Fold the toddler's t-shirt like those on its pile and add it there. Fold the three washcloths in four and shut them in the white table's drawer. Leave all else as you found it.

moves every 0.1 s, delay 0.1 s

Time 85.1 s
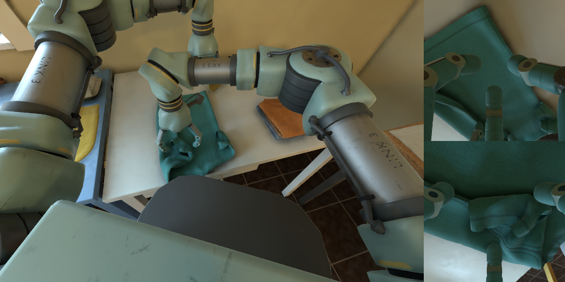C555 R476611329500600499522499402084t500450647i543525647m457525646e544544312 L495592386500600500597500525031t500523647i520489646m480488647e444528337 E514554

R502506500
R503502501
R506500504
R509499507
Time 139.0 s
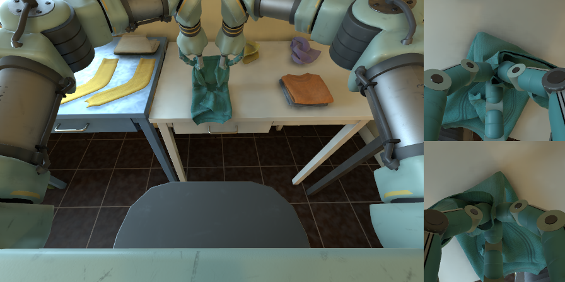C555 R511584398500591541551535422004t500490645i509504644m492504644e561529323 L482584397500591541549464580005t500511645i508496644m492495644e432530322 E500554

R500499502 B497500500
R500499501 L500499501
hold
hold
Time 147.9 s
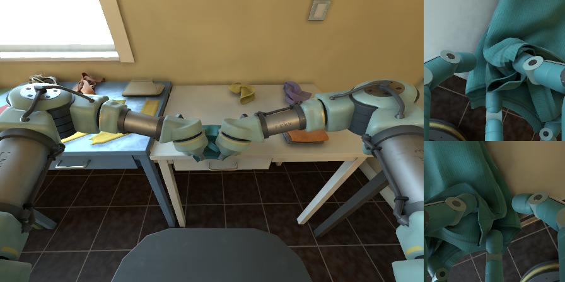C544 R515611366500579562550553432040t500472647i524514647m476514646e581541321 L485611366499579562550447569040t500528646i524486647m476486646e419543320 E500543

R500497497 L499497497
R500496497 L500497497
R500496496t500495500i505502500m496503500 L500496497t500505500i504497500m495498500
R501495496500501501500 L500495496500499499500
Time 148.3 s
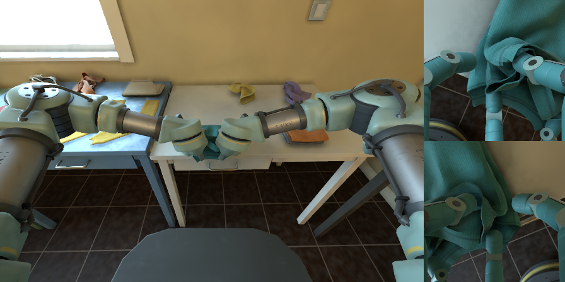C544 R515610365500579562550553432040t500472647i524514647m476514646e581540321 L485610365500579562550447569040t500528646i524486647m476486646e419542320 E500543

R501494494500502502500i504502500 L499494494500498499500m496498500
R502492491500503503500m498501500 L498492491500497498500i502499500
R501491487500504503500 L498491487500496497500
R502489485500504503500 L499489484500496496500
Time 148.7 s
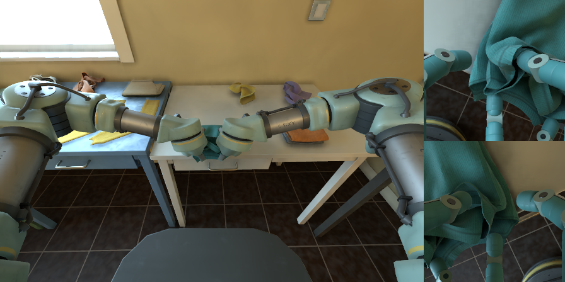C544 R516608363499579562547554431050t500467647i529516647m472517646e582539320 L484609363499579562547446570050t500533646i528483647m471484647e419541320 E500543

R502489482500505504500 L498489482500495496500
R502489481500507505500 L498489481500493495500
R502490479500509507500 L498490479500491493500
R502490478500511508500 L498490478500489492500
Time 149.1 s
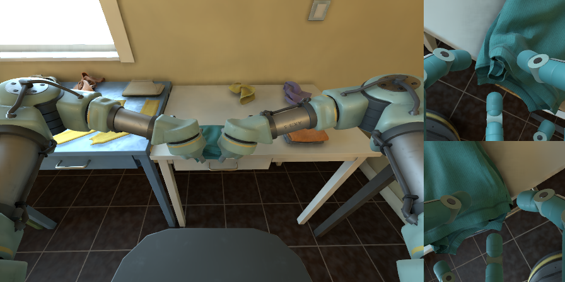C544 R516605358500579562540557428050t500467647i529516647m471517646e583538320 L484605357500579562539444573050t500533646i529483647m471484647e417539319 E500543

R503491477500511509500 L498490477500489491500e497497499
R502491478500510508500 L498491478500490492500e500492499
R502492480500509507500 L498492480500491493500e501489499
R501494484500507505500 L498495484500493495500e502492499
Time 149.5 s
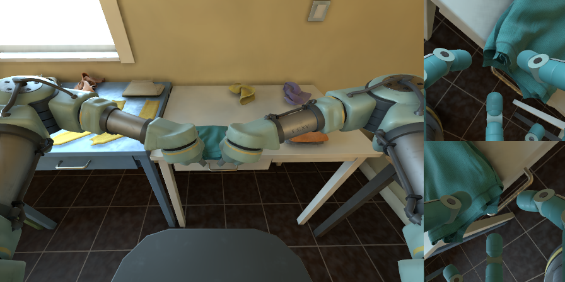C544 R517603350499579562524560424050t500467647i529516647m471517646e585537319 L483603350500579562524440576050t500533646i529483647m471484647e416538319 E500543

R501496489500505503500 L499496489500495497500
hold
R500498497 L500498497
hold
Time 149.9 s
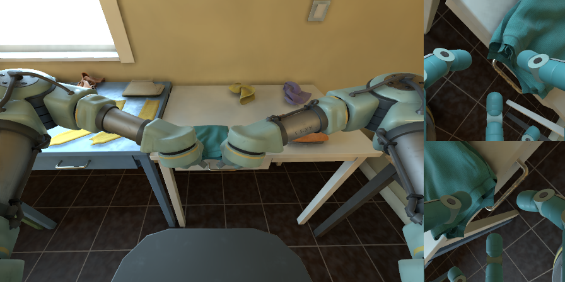C544 R517602347500579562518561423050t500467647i529516647m471517646e584537319 L483602347499579562517439578050t500533646i529483647m471484647e417535319 E500543

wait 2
R500498499 L500498499
Re501500499 Le498502499
hold
R500498499e502503498 Le497505498
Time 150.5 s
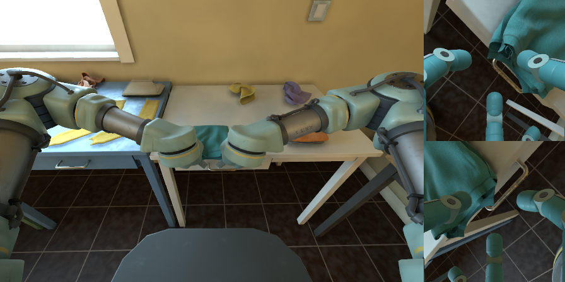C544 R518601347500579562518561423050t500467647i529516647m471517646e584536319 L483601347499579562517439578050t500533646i529483647m471484647e417535319 E500543

Re502505498 L500497499e497505498
Re503508497 Le497507497
Re503508497 Le497507496
Re503509496 Le497509496
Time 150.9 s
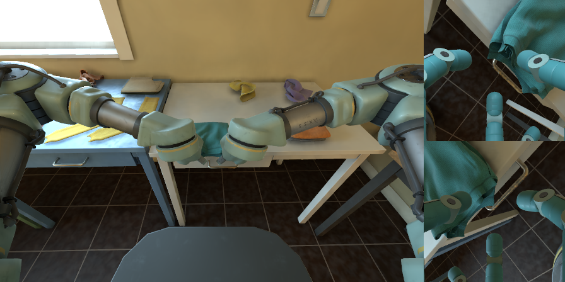C543 R518600346500579562518561423050t500467647i529516647m471517646e585536317 L483600345499579562517439578050t500533646i529483647m471484647e417535317 E500543

Re503509495 Le496509495
Re503510495 Le496510495
Re503511495 Le496511494
Re503511494 Le496511494
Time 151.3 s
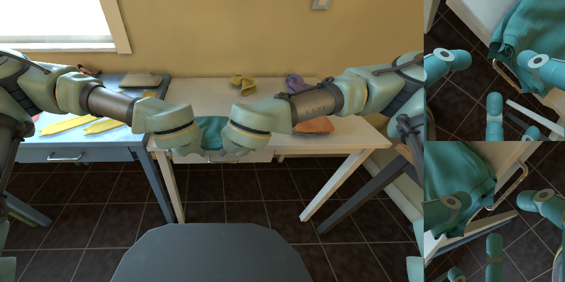C543 R517593345500579562518561422050t500467647i529516647m471517646e585532315 L482593345500579562518439578050t500533646i529483647m471484647e415531315 E500543

Re503511494 Le497511494
Re503511494 Le497511494
Re502511495 L500498499e497511494
R500499499e502510496 Le497510495
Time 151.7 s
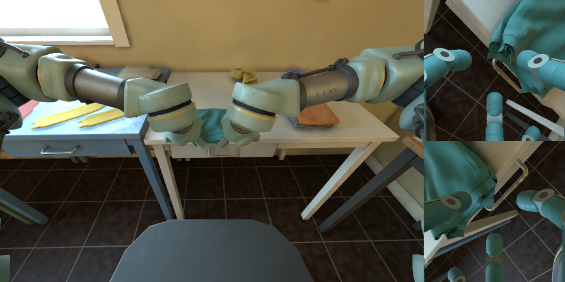C543 R514583344500579562518561423050t500467647i529516647m471517646e583525311 L480583343499579562517439578050t500533646i529483647m471484647e412524311 E500543

Re501509496 L500499499e498509496
Re501508497 Le498508497
R500500499 L500500499
Re501505499 Le499505499
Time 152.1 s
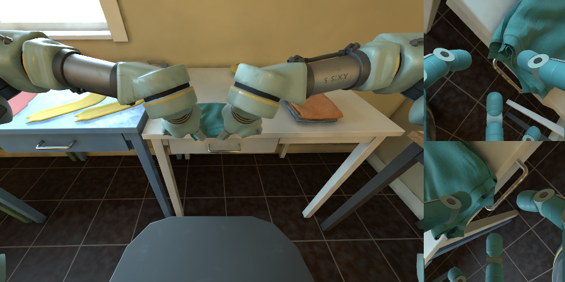C543 R517578347500579562518561422050t500467647i529516647m471517646e587523312 L483578346499579562517439578050t500533646i529483647m471484647e414522312 E500543

hold
hold
hold
hold
R499501500501501501500t500498500i501501500m499501500 L501501500502499499500t500502500i502499500m498499500
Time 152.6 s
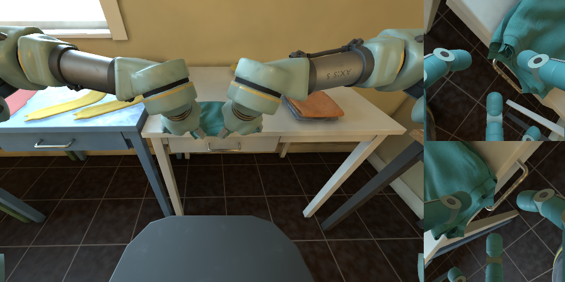C543 R518575348500579562518561423050t500467647i529516647m471517646e587520314 L483575348499579562517439578050t500533646i529483647m471484647e414519313 E500543

R498504501503502502500t500496500i503502500m497502500 L502504501503498498500t500504500i503498500m497498500
R496507502505503503500 L504508503505497497500m497498500
R494510504508505504500 L505510505507496495500i502499500
R493513505510506506500 L507513506510495494500
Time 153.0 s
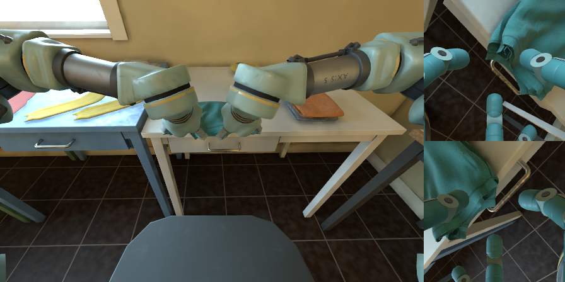C543 R517576349500577564515563424056t500464647i531518647m469518647e586521314 L484576349500577564515437576056t500536646i531482647m469482647e415520314 E500543

R492515506511506507500m499500500e488510508 L507514506511494493500
R494515506511506507500e487504506 L507515506511494493500e513508507
R495514507511506506500e485498504 L505515507511494494500e514501506
R496513506509504504500e484493502 L504513506510496496500e516493503
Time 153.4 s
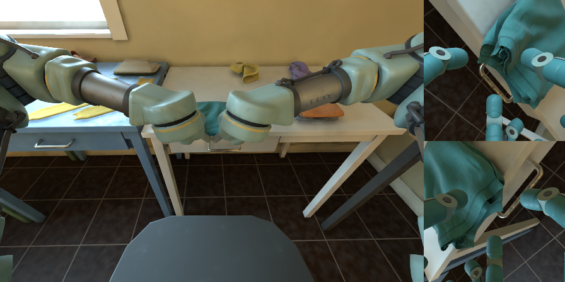C543 R515581351500569572505572431057t500463647i532518647m470519647e583524317 L486581351500569572505428569057t500537646i532482647m470481647e418524317 E500543

R496512506508502502500m496500500e482489501 L504512506508498498500m496500500e518487501
R496511505506501501500m493500500e478481499 L504511506506499499500m493500500e523479498
R497511505506501501500m492500500e473475496 L504511505506499500500m491500500e528472496
R496510505505501500500m490500500e469471495 L504510505505499500500m490500500e533470494
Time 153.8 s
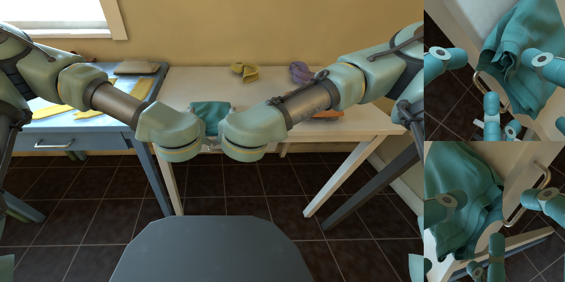C543 R515586354500562579500579438055t500463647i532518647m474519646e578520317 L486586354501562579500421562055t500537646i532482647m474481646e423520317 E500543

R497509505504501500500m489500500e467473494 L503509505504499500500m489500500e535472494
R497508506m488500501e471480496 L503508506m488500500e530479495
R497508506m488500500e477488498 L503508506m488500500e525487498
R496508506m488500500e482495500 L503508506m488500500e520494500
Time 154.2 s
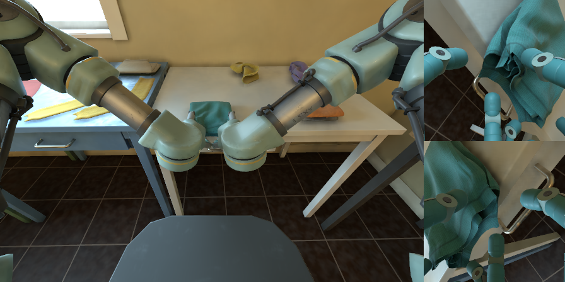C543 R515590356499558582500582442056t500463647i532518647m472519646e569511315 L486590356501558582501418558056t500537646i532482647m472482646e432511315 E500543

R496507506m488500500e484498501 L504507506e517497500
R495504507e488500501 L505504507501499500500m489500500e513500501
R495502507e491502502 L505502507m489500500e510502502
R495500507 L505501507
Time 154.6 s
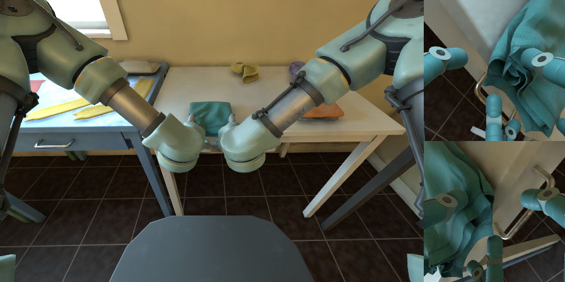C543 R515593359499558582500582442058t500463647i532518647m469519647e565510314 L485593359501558582501418558057t500537646i532482647m469482647e436509314 E500543

R495500507m490500499 L505500507
R495499507 L505500507
R495498506 L505499506
R495498504m489500499 L505498504
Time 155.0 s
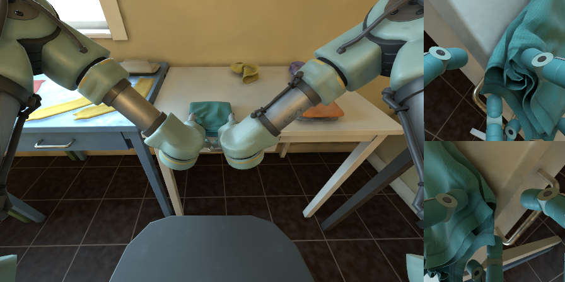C543 R516594361499558582501582442058t500463647i532518647m469519647e565510315 L485594361501557582501418557058t500537646i532482647m468482647e436510315 E500543

R494498503 L505498503m490499499
hold
hold
hold
